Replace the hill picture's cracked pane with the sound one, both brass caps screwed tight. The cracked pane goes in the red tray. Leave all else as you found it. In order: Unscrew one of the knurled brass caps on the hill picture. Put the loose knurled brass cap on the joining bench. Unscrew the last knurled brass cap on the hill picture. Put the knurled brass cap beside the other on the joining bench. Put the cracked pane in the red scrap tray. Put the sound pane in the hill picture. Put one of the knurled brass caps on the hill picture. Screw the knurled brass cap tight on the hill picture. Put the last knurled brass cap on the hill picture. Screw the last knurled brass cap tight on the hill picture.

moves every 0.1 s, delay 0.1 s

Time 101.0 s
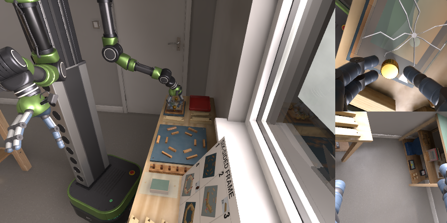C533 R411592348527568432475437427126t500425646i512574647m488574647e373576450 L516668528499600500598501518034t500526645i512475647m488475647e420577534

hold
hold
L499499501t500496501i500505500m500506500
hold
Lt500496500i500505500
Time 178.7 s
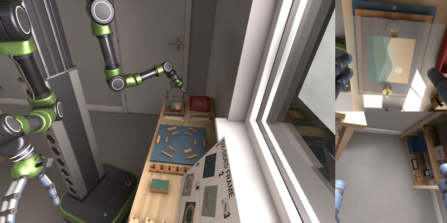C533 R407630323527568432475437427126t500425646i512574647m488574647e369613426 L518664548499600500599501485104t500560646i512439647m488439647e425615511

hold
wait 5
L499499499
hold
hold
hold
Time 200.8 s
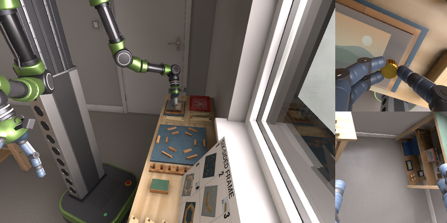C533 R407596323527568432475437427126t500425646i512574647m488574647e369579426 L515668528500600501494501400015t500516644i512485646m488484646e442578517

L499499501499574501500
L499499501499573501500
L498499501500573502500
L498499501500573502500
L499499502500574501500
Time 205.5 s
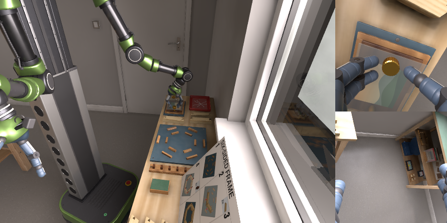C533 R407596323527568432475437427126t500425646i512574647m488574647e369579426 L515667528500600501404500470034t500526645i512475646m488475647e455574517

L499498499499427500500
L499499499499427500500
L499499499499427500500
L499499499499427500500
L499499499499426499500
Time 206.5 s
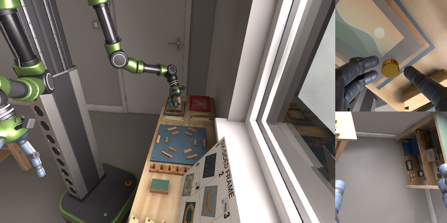C533 R407596323527568432475437427126t500425646i512574647m488574647e369579426 L515667528498600499563501423034t500526645i512475646m488475647e430580513

L500499500501479498500
hold
L499500501501498499500
hold
Lt500498501i500503501m500504500
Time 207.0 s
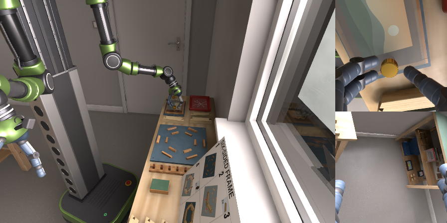C533 R407596323527568432475437427126t500425646i512574647m488574647e369579426 L516668528500600499587500450034t500526645i512475646m488475647e424581510

L499499500t500491501i500504501m500505500
Lt500496500i500504500m500505500
Lt500494500i500506500m500505500
Lt500499500i500503500m500502500
Lt500491497i500506498m500505498
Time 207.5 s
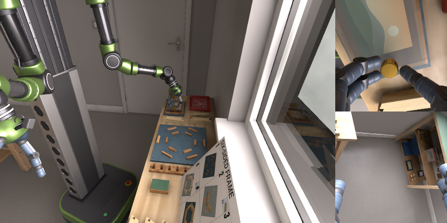C533 R407596323527568432475437427126t500425646i512574647m488574647e369579426 L516667528500600499587499450024t500521646i512479647m488480647e424581510

Lt500481492i500514495m500514495
Lt500477489i500517493m500517493
L499499501500502500500t500484493i500513495m500513495
L499499500500520500500t500485494i500512496
L498499500500543500500
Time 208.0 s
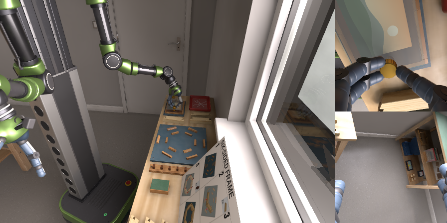C533 R407596323527568432475437427126t500425646i512574647m488574647e369579426 L516668528500600499586500450015t500515644i512483646m488483646e424581510

L498499500500561500500
L498499500499569500500t500483493i500513495m500514495
L498499500499572500500
L498499500499574500500
L498499501499574500500
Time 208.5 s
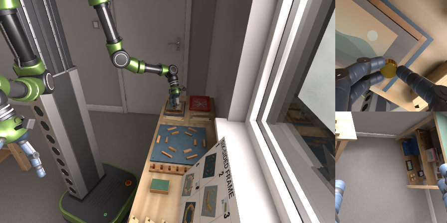C533 R407596323527568432475437427126t500425646i512574647m488574647e369579426 L515668528500600501519501402014t500515644i512484646m488483645e439579516

L499499501499574501500
L499499501499574502500
L499499502499574502500
L499499502499574501500t500484493i500511496m500512496
L499499502500574501500
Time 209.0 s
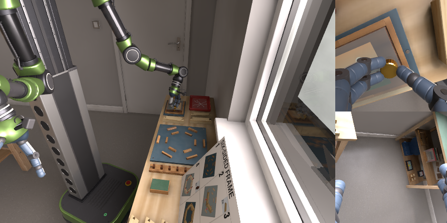C533 R407596323527568432475437427126t500425646i512574647m488574647e369579426 L515668528500600500425500434014t500516644i512484645m488484645e454574518

L499499502500573501500
L500499502501574501500
L500499502501574501500
L500499501501574500500
L501499501501574500500
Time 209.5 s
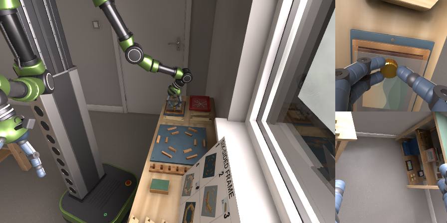C533 R407596323527568432475437427126t500425646i512574647m488574647e369579426 L514668528500600500404500530015t500516644i512484645m488484646e453575513

L501499501501574500500
L501499501501574500500
L501499500501575500500
L501499500501575499500
L501499500501575499500
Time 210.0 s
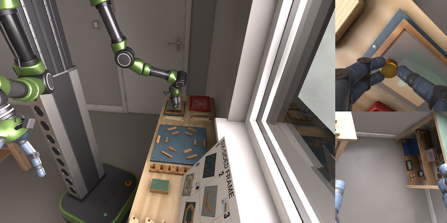C533 R407596323527568432475437427126t500425646i512574647m488574647e369579426 L515668529500600499476501597015t500516644i512484646m488484646e438579509

L501499500501574498500
L500499499501573498500
L500499499501568498500
L500499499501561498500
L500499499500553498500
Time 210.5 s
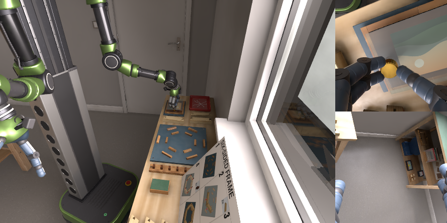C533 R407596323527568432475437427126t500425646i512574647m488574647e369579426 L515668529499600499569501573015t500516644i512484646m488484646e423581509

L499499500500536498500
L499499500500520498500
hold
Lt500485494i500511496m500511496
L499499500500501499500
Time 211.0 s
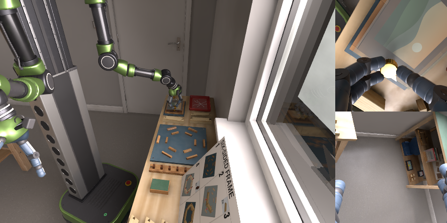C533 R407596323527568432475437427126t500425646i512574647m488574647e369579426 L516668528500600500592500540015t500516644i512484646m488484646e420581509

hold
hold
Lt500492497i500505498m500506498
L499499500500499500500t500499500i500501500m500501500
L499499500500498500500t500502500i500499500m500499500
L499499500500494500500t500503500i500497500m500497500
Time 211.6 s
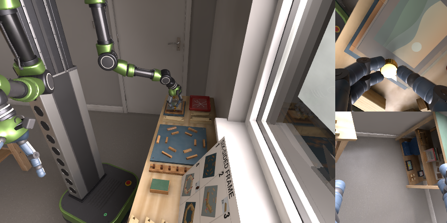C533 R407596323527568432475437427126t500425646i512574647m488574647e369579426 L515668528501600500591500540017t500517645i512483646m488483646e420581509

L499499500500482500500t500503500i500496500m500496500
L499499501500467500500t500506500i500493500m500494500
L499498501500453500500t500507500
L499498501501441500500m500496500
L500497502501433500500
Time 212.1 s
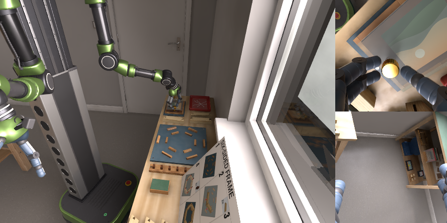C533 R407596323527568432475437427126t500425646i512574647m488574647e369579426 L515668528500600499570501571031t500524645i512476646m488477646e423581509

L500497502502428500500t500501501
L500497502502426500500
L500498501502426500500i500500501
L499498500501426501500
L498498500500427501500
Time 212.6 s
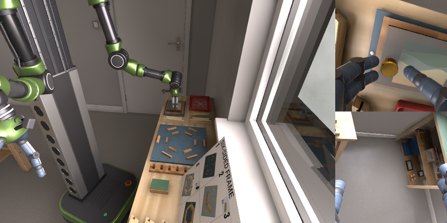C533 R407596323527568432475437427126t500425646i512574647m488574647e369579426 L515667529501600500478500597034t500526646i512475646m488475646e440579509

L498498500500427501500
L498499499499427501500
L498499499499427502500
L498499499499426502500
L498498499499426501500
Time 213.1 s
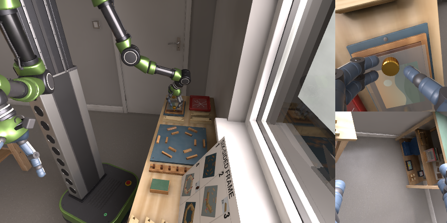C533 R407596323527568432475437427126t500425646i512574647m488574647e369579426 L515667528501600501405500532034t500526646i512475647m488475646e454574513

L499498499499426501500
L499498499499427501500
L500498499499427500500
L499499499499427500500
L499499499499427500500
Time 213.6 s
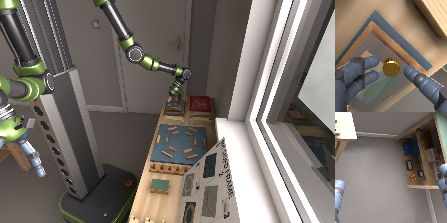C533 R407596323527568432475437427126t500425646i512574647m488574647e369579426 L515667528500600501418500443034t500526646i512475647m488475646e454574518

L499499499499426500500
L499499499499426499500
L499499499499426499500
L499500500499427499500
L500500500500427499500
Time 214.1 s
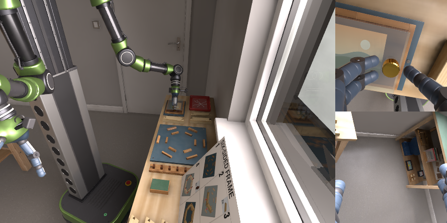C533 R407596323527568432475437427126t500425646i512574647m488574647e369579426 L515667528499600500517500401034t500526646i512475647m488475646e437579516

L500501500500427499500
L500500500500437498500
L500500500500458498500
hold
hold
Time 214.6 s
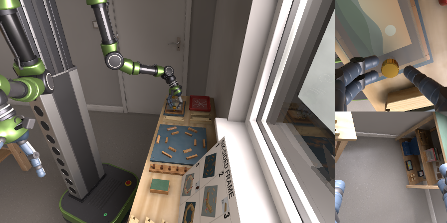C533 R407596323527568432475437427126t500425646i512574647m488574647e369579426 L516668528499600498585500447034t500526646i512475647m488475646e425581511

L499500501501498499500
hold
hold
L499499500t500496500i500504500m500503501
Lt500494500i500506500m500504501
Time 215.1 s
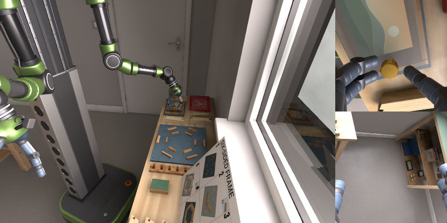C533 R407596323527568432475437427126t500425646i512574647m488574647e369579426 L516668528500600499587499450033t500526646i512476647m488476646e424581510

Lm500504500
Lt500494500i500506500m500506500
Lt500497499i500503499m500503499
Lt500487495i500510496m500511497
L499499500500503500500t500498499i500502499m500502499
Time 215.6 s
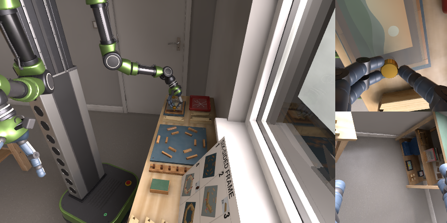C533 R407596323527568432475437427126t500425646i512574647m488574647e369579426 L516668528500600499587499450018t500518645i512483646m488482646e424581510

L499499500500521500500t500492497i500507498m500507498
L498499500500543500500t500485494i500512496m500512496
L498500500500560500500t500480491i500516494m500516494
L499499500499569500500
L499499500499572500500t500482492i500513495m500513495
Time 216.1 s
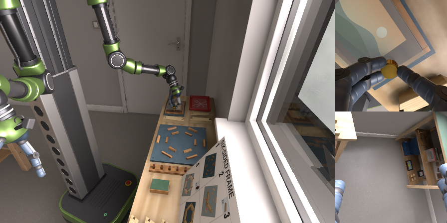C533 R407596323527568432475437427126t500425646i512574647m488574647e369579426 L515668528500600500555501417015t500516644i512485646m488484646e430580513

L498499500499573500500t500484493
L498499500499573500500t500484494i500512496m500512496
L498499500499573501500i500511496
L498499501499574501500t500485494
L498499501500574502500
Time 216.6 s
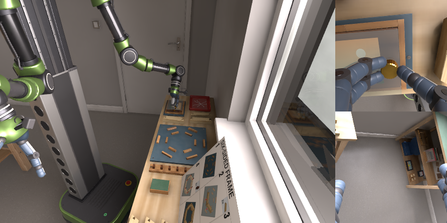C533 R407596323527568432475437427126t500425646i512574647m488574647e369579426 L515668528501600500449501414015t500516644i512485646m488484646e449576518

L498499501500574502500i500510496m500511496
L499499502500573501500t500486494m500510496
L499499502500573501500t500486495
L499499502501573501500i500510497
L499499502501574501500
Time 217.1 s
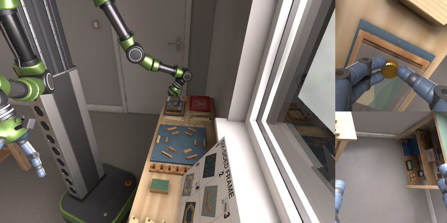C533 R407596323527568432475437427126t500425646i512574647m488574647e369579426 L515668528500600500400500499015t500517645i512485646m488484646e456573515

L500499502501574500500
L500499502501574500500
L500499501501573500500
L501499501501573500500t500487495i500509497m500509497
L501499501501573500500
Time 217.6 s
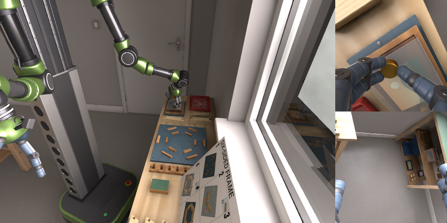C533 R407596323527568432475437427126t500425646i512574647m488574647e369579426 L515668529500600500440500580015t500517645i512485646m488484646e448577511

L501499501501574499500m500508497
L501499500501574499500t500488495
L501500500501573499500
L501500500501572499500t500488496i500508497
L500500499500567499500
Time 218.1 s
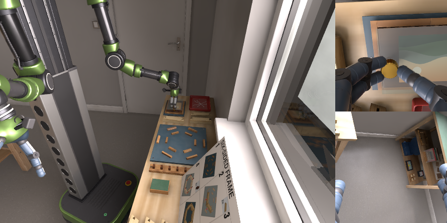C533 R407596323527568432475437427126t500425646i512574647m488574647e369579426 L515668529499600500538501593015t500517644i512485646m488484646e430580509

L500500499500560498500t500487495i500509496
L500499499500552498500
L500499500500535498500
L500499500500519498500
Li500510497m500510497
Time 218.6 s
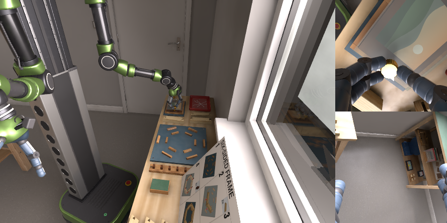C533 R407596323527568432475437427126t500425646i512574647m488574647e369579426 L515668528500600500590500543015t500516644i512484646m488483646e420581509

Lt500486495i500511496m500511496
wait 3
Lt500494497i500506498m500506498
L499499500500499500500t500500499i500501500m500501500
L499499500500498500500t500502500i500498500m500498500
L499499500500495500500t500502500i500497500m500497500
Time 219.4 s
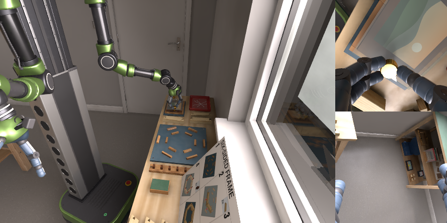C533 R407596323527568432475437427126t500425646i512574647m488574647e369579426 L515668528501600500591500541017t500517644i512484646m488482646e420581509

L499499500500482500500t500503500i500496500m500496500
L499498500500467500500t500507500i500493500m500494500
L499498501500452500500t500507500
L499497501501441500500t500505501
L500497502501433500500
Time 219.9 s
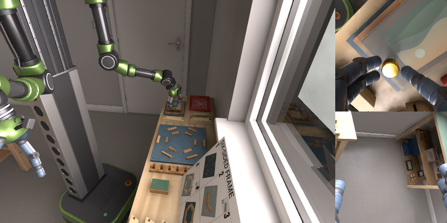C533 R407596323527568432475437427126t500425646i512574647m488574647e369579426 L515668528500600499570501571031t500525645i512477646m488476646e423581509

L500497502502428500500i500499500
L500498502502427500500
L499498501501426500500
L499499500501426501500
L498499500500426501500
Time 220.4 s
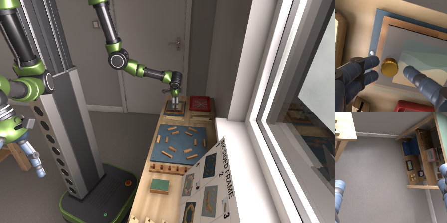C533 R407596323527568432475437427126t500425646i512574647m488574647e369579426 L515668529502600500478500598033t500526646i512475646m488475646e440579509

L498498500500427502500
L498498500499427502500
L498498499499427502500
L498499499499426501500
L498499499499426501500
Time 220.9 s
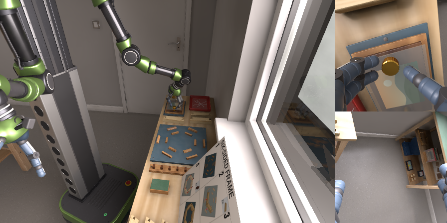C533 R407596323527568432475437427126t500425646i512574647m488574647e369579426 L515668529501600501409500541033t500526646i512475646m488475646e453575512

L498498499499427501500
L498498499499427501500
L499498499499427500500
L499499499499426500500
L499499499499426500500
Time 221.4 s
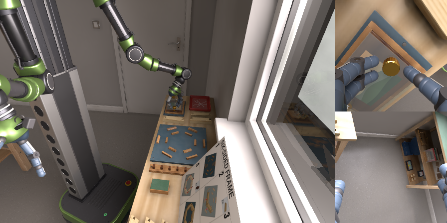C533 R407596323527568432475437427126t500425646i512574647m488574647e369579426 L515667528500600501418501443033t500526646i512475646m488475646e454574518

L499499499499427500500
L499499499499427500500
L500499499499427499500
L500500500499426499500
L500500500500426499500
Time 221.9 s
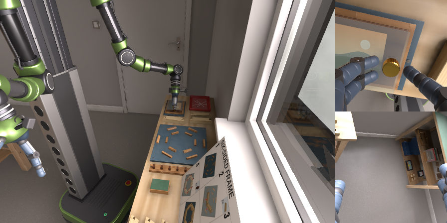C533 R407596323527568432475437427126t500425646i512574647m488574647e369579426 L515667528498600500506500400033t500526646i512475646m488475646e441578517

L499501500500426499500
L500500500500437498500
L500500500500459497500
hold
L499500500501493499500
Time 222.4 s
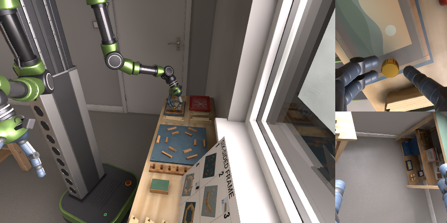C533 R407596323527568432475437427126t500425646i512574647m488574647e369579426 L516668528500600498585499447033t500526646i512475646m488475646e425581511

hold
hold
hold
Lt500497500i500503500m500503500
Lt500495500i500505500m500504500
Lt500495500m500504500
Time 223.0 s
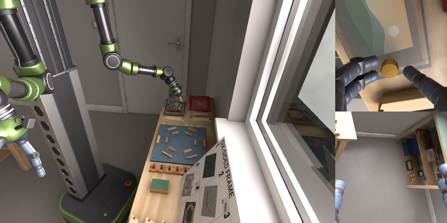C533 R407596323527568432475437427126t500425646i512574647m488574647e369579426 L515668528500600499587500450031t500525646i512476646m488476646e424581510

Lt500495500i500505500m500504500
Lt500495500i500505500m500504500
Lm500504500
Lt500498499i500501500m500501500
Lt500490496i500506498m500506498
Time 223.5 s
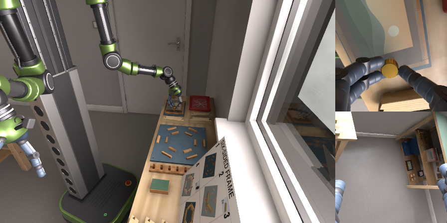C533 R407596323527568432475437427126t500425646i512574647m488574647e369579426 L515668528500600499587500450019t500518645i512482647m488482646e424581510

L499499500500502500500t500483492i500512495m500512495
L499499500500520500500t500482492i500514494m500513495
L499499500500543500500i500515494m500513495
L499499500500561500500t500482492i500516494m500514495
L499499500499570500500t500481492m500514495
L498499500499573500500
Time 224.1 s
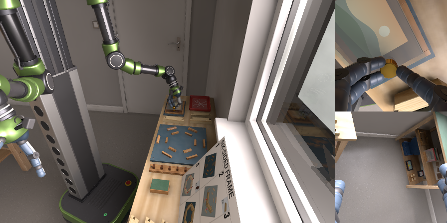C533 R407596323527568432475437427126t500425646i512574647m488574647e369579426 L515668528499600501555501417014t500515644i512484646m488483645e433580514

L498499500498574500500
L498498501498574500500
L498498501499574501500t500482492
L499498501499574501500
L499498501500574501500t500483493i500513495m500512496
